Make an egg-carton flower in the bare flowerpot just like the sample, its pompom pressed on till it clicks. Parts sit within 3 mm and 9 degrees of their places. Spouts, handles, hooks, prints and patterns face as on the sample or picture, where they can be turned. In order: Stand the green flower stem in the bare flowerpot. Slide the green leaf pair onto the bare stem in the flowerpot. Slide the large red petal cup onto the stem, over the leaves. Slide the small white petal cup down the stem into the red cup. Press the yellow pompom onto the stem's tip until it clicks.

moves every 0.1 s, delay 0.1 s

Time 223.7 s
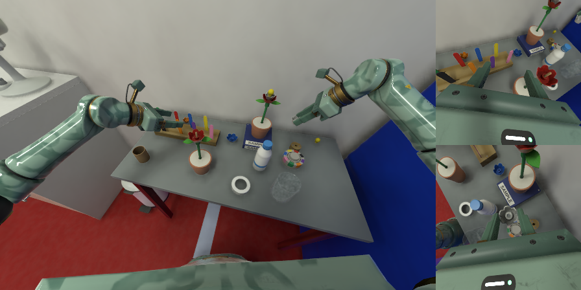C549 R567589353457587525550499587038e618563277 L460587355562556555566500425073e382573269

R451486487500493501500
R450488487500494500500
R450490487500494500500
R451492486499494500500e476505521
R450493486500493500500
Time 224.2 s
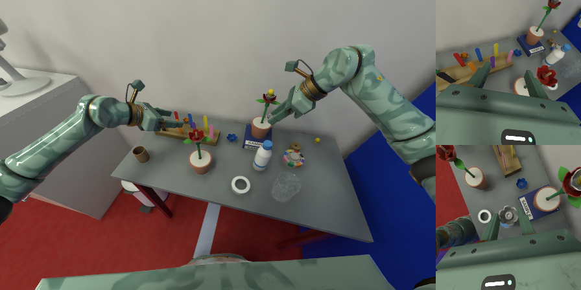C549 R540583346454587520539499592038e608564288 L460587355562556555566500425073e382573269

R450494487500494501500
R450495487500494501500
R450496487500494500500
R450497486500494500500e465502518
R451497487500495501500e464503516
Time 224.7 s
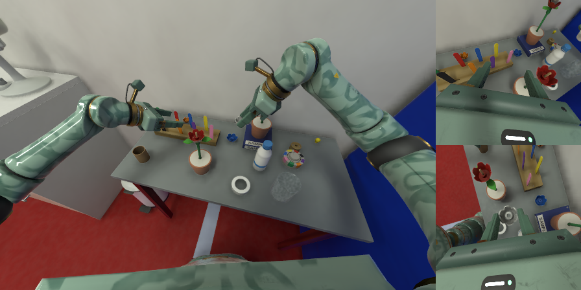C549 R512580339453587514528500596038e591565299 L460586355562556555566500425073e382573269

R453498488500495501500e465501514
R461499489500495500500e470500510
R473500492
R485500495500498500500
R494499498
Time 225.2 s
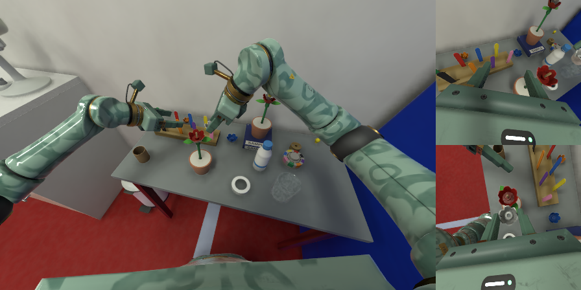C549 R491580333452587510520500598038e577565304 L460587355562556555566500425073e382573269

hold
hold
R500500499
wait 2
R500499500
hold
R496500501
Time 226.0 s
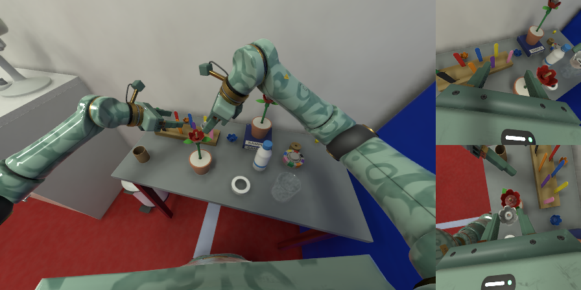C549 R490580333451587510520500598038e576565304 L460587355562556555566500425073e382573269

R488503504
R480506508
R476509510
R481510507
R490510503
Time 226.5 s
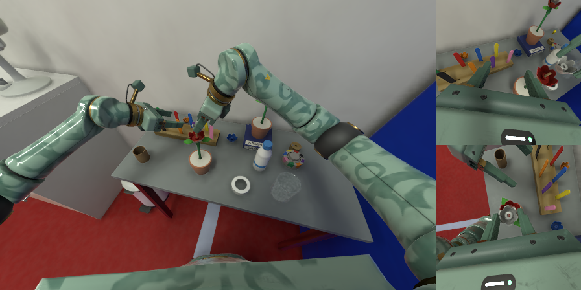C550 R481584337452587509519500598038e568565306 L460587355562556555566500425073e382573269

R497510501
R500509500
R501506500
hold
hold
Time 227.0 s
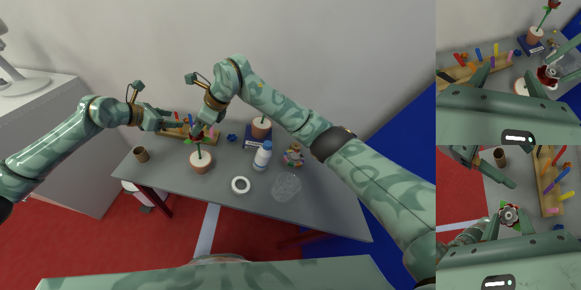C549 R480588337451587510520500598038e567567305 L460587355562556555566500425073e382573269

R500500499
hold
hold
hold
R500499499
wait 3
R500503500
R500507500
R500509500
R500508500
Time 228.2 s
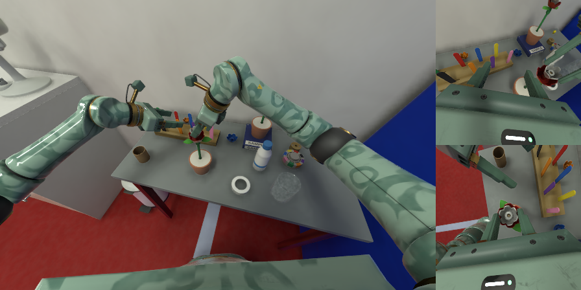C549 R480590337451587510519500598038e567569304 L460587355562556555566500425073e382573269

R500505499
hold
hold
hold
R500499500500500500515
hold
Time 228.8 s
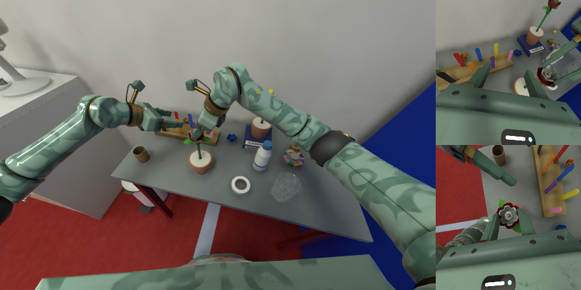C549 R480592337451587510520500598038e568569304 L460587355562556555566500425073e382573269

hold
hold
hold
hold
R504496498
R510488497
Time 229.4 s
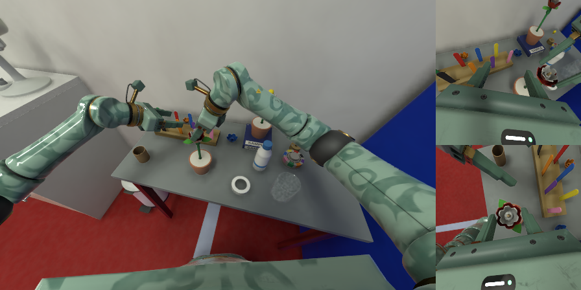C549 R480592337451587510519500598053e568569304 L460587355562556555566500425073e382573269

R516480496e512494501
R522474495
R529475497500503501500
R538480502501507502500
R546488506501510503500
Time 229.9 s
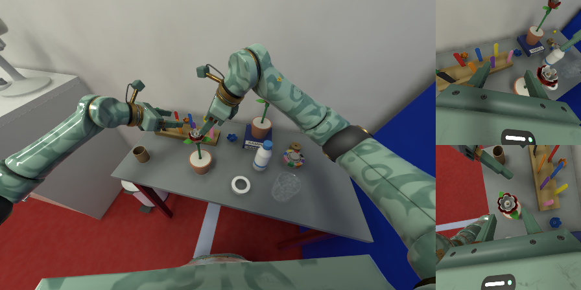C549 R495579336450586513525499597053e580565303 L460587355562556555566500425073e382573269

R550495510501512504500e539509481
R551501512501513505500
R551504512501514504500
R552507512502515504500
R551509512503515504500
